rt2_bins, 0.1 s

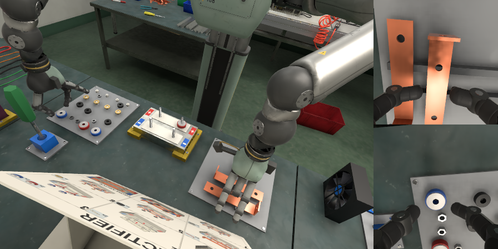R 634 -347 48, -1 1 -100, -100 -1 1, 38, tips 0 -29 145, 23 102 129, 0 27 147, -23 102 129. L 585 267 36, 0 0 -100, -100 -1 0, 30, tips 0 25 129, 23 -102 129, 0 -22 131, -23 -103 129. Base. Camera 903 200 517, -66 -23 -72, -44 89 12

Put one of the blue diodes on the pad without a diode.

0 128 128 128 128 128 128 177 128 128 128 128 128 128 128 128 128 128 128 128 128 128 128 128 128 128 195 128 128 128 128 128 128 128 128 128 128 128 128 128 128 128
